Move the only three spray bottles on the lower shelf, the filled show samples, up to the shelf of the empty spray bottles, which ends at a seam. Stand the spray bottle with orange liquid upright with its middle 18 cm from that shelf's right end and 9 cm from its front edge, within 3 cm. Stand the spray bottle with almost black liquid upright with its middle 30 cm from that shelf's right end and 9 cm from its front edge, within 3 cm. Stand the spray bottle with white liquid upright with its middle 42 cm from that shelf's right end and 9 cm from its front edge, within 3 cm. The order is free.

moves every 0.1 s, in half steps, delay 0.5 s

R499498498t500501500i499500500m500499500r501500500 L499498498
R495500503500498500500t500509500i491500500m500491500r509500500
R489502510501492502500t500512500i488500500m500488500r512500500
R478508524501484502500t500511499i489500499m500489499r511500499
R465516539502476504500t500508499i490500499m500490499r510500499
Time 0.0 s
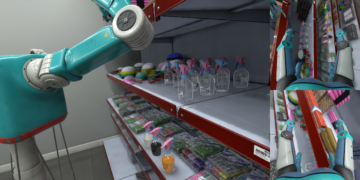C513 R486454453541534585591496458126t500427623i572500623m500572623r428500623e500484367 L385503497585537462448542426126t500573623i573500623m500427623r427500623e311550515

R449526551503466507500t500506500i496500500m500496500r504500500
R440536560506456513500t500505500i495500500m500495500r505500500
R436546562507450519500i499500500m500499500r501500500
R435556558507450523500t500504502i482500500m500482500r518500500
R437564550509452529500t500499500i497500500m500497500r503500500
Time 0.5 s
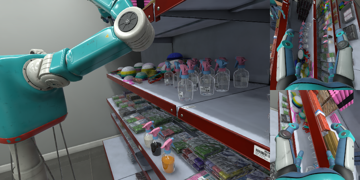C513 R481457458531534589595497468103t500442623i558500623m500558623r442500623e502485369 L385503496585537462448542426126t500573623i573500623m500427623r427500623e311550515

R441572544510454535500t500504500i492500500m500492500r508500500
R450580535511458541500t500501499i505500500m500505500r495500500
R459592526512464548500
R471600514514472553500
R480602505513482556500
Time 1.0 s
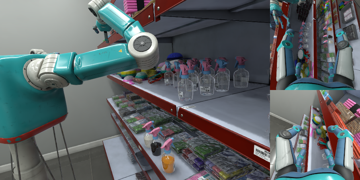C513 R462473476478526594596520517087t500447624i547500623m500547623r453500623e508506386 L385503497585537462448542426126t500573623i573500623m500427623r427500623e311550515

R490604494512492557500
R497604484508502558500
R506600475507510561500
R514594469504516564500
R525586464503522567500
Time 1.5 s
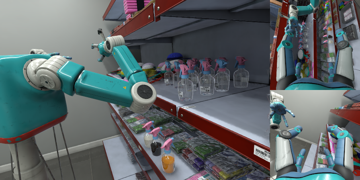C513 R453500481449496586569557544089t500448623i551500623m500551623r449500623e496550389 L385503497585537462448542426126t500573623i573500623m500427623r427500623e311550515

R535574461501526566500
R545566461501526566500
R553562459501526566500
R559558456501526566500
R561556455501524566500
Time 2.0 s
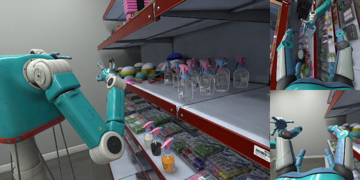C513 R456524475470468590536583542089t500448623i551500623m500551623r449500623e458580367 L385503496585537462448542426126t500573623i573500623m500427623r427500623e311550515

R563558455503522567500
R562558453507522565500
R562558453510522566500
R559558452512520567500
R556560451514520566500
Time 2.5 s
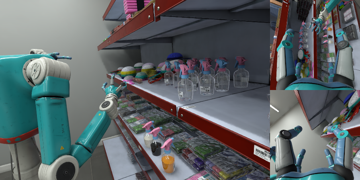C513 R474543462520464591484590540089t500448623i551500623m500551623r449500623e426583356 L385503496585537462448542426126t500573623i573500623m500427623r427500623e311550515

R555562452516520566500
R550564452520520566500
R546566453522520565500
R542566453524522564500
R540566454524522564500
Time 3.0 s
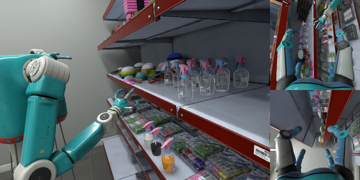C513 R490559449554477581446565554089t500448623i551500623m500551623r449500623e416579350 L385503496585537462448542426126t500573623i573500623m500427623r427500623e311550515

R537566456525522561500
R530566457527524560500
R527566458528526560500
R524564462528528560500
R520560464528528558500e518500496
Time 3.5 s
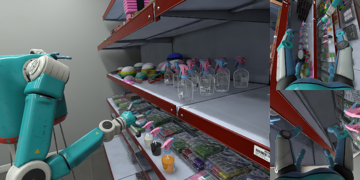C513 R504581435577505564436506576089t500448623i551500623m500551623r449500623e417576344 L385503496585537462448542426126t500573623i573500623m500427623r427500623e311550515

R516556468526528554500
R513550472523526549500
R509540478519522540500
R506530484513516527500
R504518489508510516500
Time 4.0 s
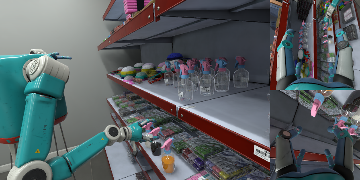C513 R510600423580535549468456584089t500448623i551500623m500551623r449500623e419576343 L385503496585537462448542426126t500573623i573500623m500427623r427500623e311550515

R501508493504506509500
hold
hold
hold
hold
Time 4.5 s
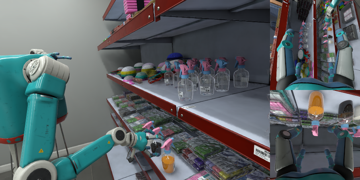C513 R512609419575551542497439579089t500448623i551500623m500551623r449500623e422577344 L385503496585537462448542426126t500573623i573500623m500427623r427500623e311550515

R500496500
R500494500
hold
hold
Rt500501500
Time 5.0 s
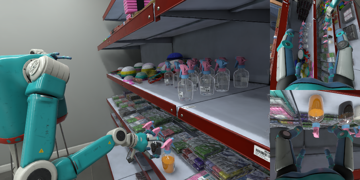C513 R512609418575551541498439579089t500448623i551500623m500551623r449500623e422577344 L385503496585537462448542426126t500573623i573500623m500427623r427500623e311550515

R505502502
R515506508t500503500i497500500m500497500r503500500
R527512516t500505500i494500500m500494500r506500500
R537518522t500503500i498500500m500498500r502500500
R543522524t500503500i497500500m500497500r503500500
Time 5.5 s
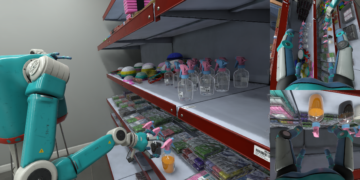C513 R512609418575551541498439579089t500449623i551500623m500551623r449500623e422577344 L385503496585537462448542426126t500573623i573500623m500427623r427500623e311550515

R543522526501500502500t500501500i496500500m500496500r504500500
R542520527t500507500i487500499m500487499r513500499
R540520523t500505500i496500500m500496500r504500500
R530514517t500505499i495500499m500495499r505500499
R519508511t500501500i502500500m500502500r498500500
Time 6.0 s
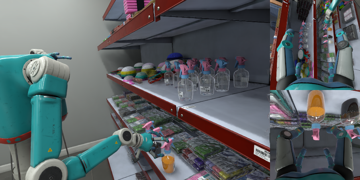C513 R521614424575551541498439579080t500453623i547500623m500547623r453500623e429580349 L385503496585537462448542426126t500573623i573500623m500427623r427500623e311550515

hold
hold
R499498498t500504500i496500500m500496500r504500500
Rt500505500i495500500m500495500r505500500
Rt500505500i495500500m500495500r505500500
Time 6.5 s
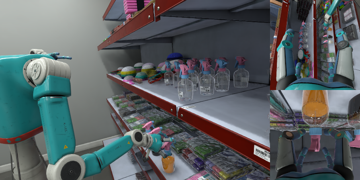C513 R529619429575552542498439579067t500459623i540500623m500540623r460500623e438582356 L385503496585537462448542426126t500573623i573500623m500427623r427500623e311550515

Rt500505500i495500500m500495500r505500500
Rt500505500i495500500m500495500r505500500
Rt500505500i495500500m500495500r505500500
Rt500505500i495500500m500495500r505500500
Rt500505500i495500500m500495500r505500500
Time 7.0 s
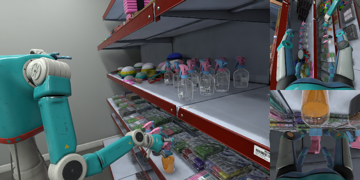C513 R529619429575552542498439579059t500464623i536500623m500536623r464500623e438582356 L385503496585537462448542426126t500573623i573500623m500427623r427500623e311550515

Rt500505500i495500500m500495500r505500500
Rt500499500i500500499m500495500r505500500
Rt500499500m500495500r505500500
Rm500501500r505500500
Rm500501500r505500500
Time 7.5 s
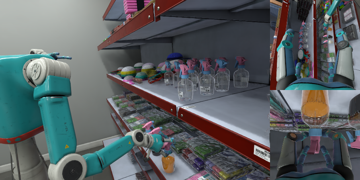C513 R529619429575552541498439579045t500471623i531500623m500529623r471500623e438582356 L385503496585537462448542426126t500573623i573500623m500427623r427500623e311550515

Ri501500501r505500500
Rr505500500
Rr505500500
Rr505500500
Rr505500500
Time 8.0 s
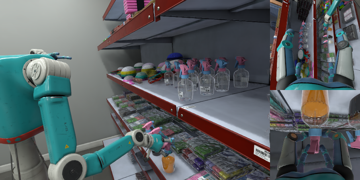C513 R529619429575552542498439579045t500470623i532500623m500528624r478500623e438582356 L385503496585537462448542426126t500573623i573500623m500427623r427500623e311550515

Rr505500500
Rr506500500
Rt500504499i493500498m500494498r506500497
Rt500510497i485500496m500485495r513500493
Rt500515494i478500491m500478490r519500487
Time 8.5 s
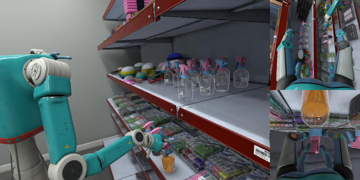C513 R529619429575552542498439579045t500470623i533500624m500528624r484500623e438582356 L385503496585537462448542426126t500573623i573500623m500427623r427500623e311550515

Rt500515494i477500491m500477490r521500486
R500496500i478500491
R500490500
R498478501t500506497
R495462498
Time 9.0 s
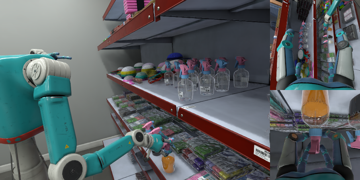C513 R529619429575552542498439579038t500474622i530500623m500526623r487500623e438582356 L385503496585537462448542426126t500573623i573500623m500427623r427500623e311550515

R491452495i488500495
R483448493i492500496
R478448491t500504498i494500498m499482491r519500489
R481458493t500505497i492500497m499479490r521500487
R487474495m498479490
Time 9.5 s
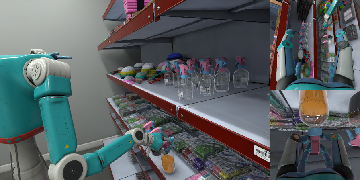C513 R529615429575552542498439579028t500482619i520500620m500524622r487500622e439581355 L385503496585537462448542426126t500573623i573500623m500427623r427500623e311550515

R494488496m498479490
Rm497479490
Rm497479490
Rm497479490
R497494499m496479490
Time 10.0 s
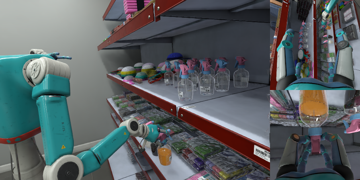C513 R525604427575552541498439579028t500482619i520500621m500524622r487500622e438580350 L385503496585537462448542426126t500573623i573500623m500427623r427500623e311550515

R491490500500502500500i493500497m496479490
R481484498500508500500m496479490
R465470497500514500500t499505498m495479490
R453456498500520500500t499505498m495479490
R442440499500528500500t499505498m495479490
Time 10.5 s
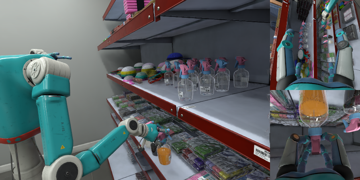C513 R525603427575552541498439579028t500482619i520500621m500524622r487500622e437580350 L385503496585537462448542426126t500573623i573500623m500427623r427500623e311550515

R436428502501534502500t499505497m494479489
R445418506501536502500t499505497i494500498m494479489
R460410515500536500500t499505497m494479489
R475404521500538500500i495500498m494479489r521500486
R484400527501538502500t499505498m494479489
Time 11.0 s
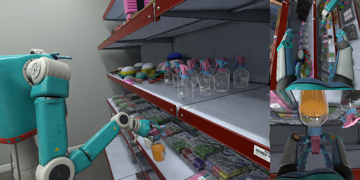C513 R515595427580552529510439579028t500482619i521500621m500524622r487500622e426584358 L385503496585537462448542426126t500573623i573500623m500427623r427500623e311550515

R488398530499536503500t499505498m494479489
R488398530498534501500t499505498i496500499m493479489
R491398528500536500500t499505498m493479489e544462643
R495396527500534500500t499505498m493479489e537446642
R500394527500522500500t499505498m493479489e537438624
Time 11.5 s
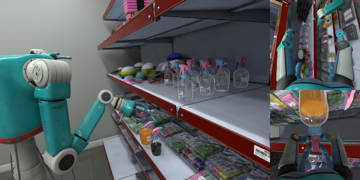C513 R505570431585553501537439571028t500482619i521500621m500524622r487500622e422588389 L385503496585537462448542426126t500573623i573500623m500427623r427500623e311550515

R503394525t499505497i497500499m493479489e526432610
R508394521t499505497m492479489e514424604
R510398522t499505497m492479489e516420594
R523414525t499505498m492479489e524426573
R537432527t499505498m492479489e520434557
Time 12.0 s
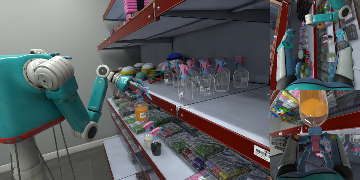C513 R503539440581553476556440557028t500482620i521500621m500524622r487500622e434577427 L385503497585537462448542425126t500573623i573500623m500427623r427500623e311550515

R557456526t499505498i498500499m492479489r521500487e526450536
R571478528t499505497m492479489
R585494530t499505497m492479489
R592504531t499505497m492479489
R590512530t499505497m492479488
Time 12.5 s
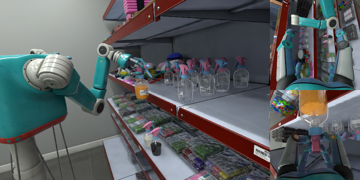C513 R509518446581553476556440558028t500483620i521500621m500524622r487500622e439556450 L385503497585537462448542426126t500573623i573500623m500427623r427500623e311550515

R579514526t499505498m492479489
R566518522t499505498m492479489
R555518518t499505498m492479489
R536516511t499505498m492479489
R518512505t499505497m492479488
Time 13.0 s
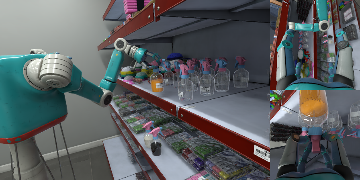C513 R532518455581553476556440557028t500483619i521500621m500524622r487500622e451549452 L385503497585537462448542426126t500573623i573500623m500427623r427500623e311550515

R505504502t499505497m492479489
Rt499505498m492479489
R498496496t499505498m492479489
R498496496t499505498m492479489
Rt499505497m492479489
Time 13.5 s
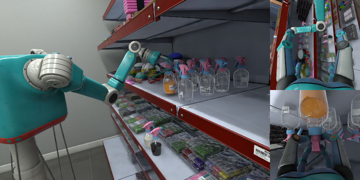C513 R545524460581553476556440557028t500483619i521500621m500524622r487500622e458548450 L385503497585537462448542426126t500573623i573500623m500427623r427500623e311550515

Rt499505497m492479489
R496494497t499505497m492479489
Rt499505497m492479489
Rt499505498m492479489
Rt499505498i498501500m492479489
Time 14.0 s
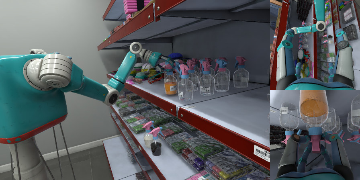C513 R545524460581553476556440557028t500483620i521500621m500524622r487500622e458548450 L385503497585537462448542426126t500573623i573500623m500427623r427500623e311550515

Rt499505498i498501500m492479489
Rt499505497i498501499m492479489
Rt499505497i498501499m492479489
Rt499505497i497501499m492479489
Rt499505497i498501499m492479489r521501486
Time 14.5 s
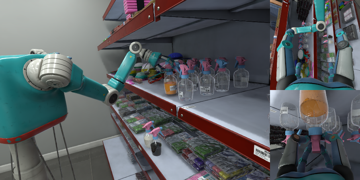C513 R545524460581553476556440557028t500483619i521500621m500524622r487500622e458548450 L385503497585537462448542426126t500573623i573500623m500427623r427500623e311550515

R498498496t499504497i498501499m492479489r521501486
R501502497t499504498i497501499m492479489r521501487
R504504498t499504498i497501499m492479489r521501487
R504506498t499504498i497501499m492479489r521501487
R503504496t499502499i499500499m497489495r511500494
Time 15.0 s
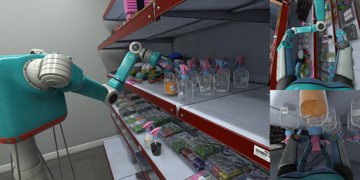C513 R545524460581553476556440558027t500483619i522500622m500524622r488500622e458548450 L385503497585537462448542426126t500573623i573500623m500427623r427500623e311550515

Rt500500499i501500500m500499500r501500500
Rt500498500i502500500m500501500r499500500
Rt500497500i504500500m500502500r498500500
Rt500497501i506500501m500503500r497500500
Rt500490502i512500501m500509500r487500500
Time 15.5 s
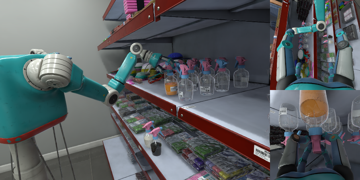C513 R546525460582553477555440557027t500483619i521500621m500524622r487500621e458549450 L385503497585537462448542426126t500573623i573500623m500427623r427500623e311550515

Rt500480504i520500502m500515500r475500500
Rt500476504i522500502m500511500r476500500
Rt500475503i511500501m500505500r487500500
Rt500475503i501500501m500500501r497500501
Rt500475503
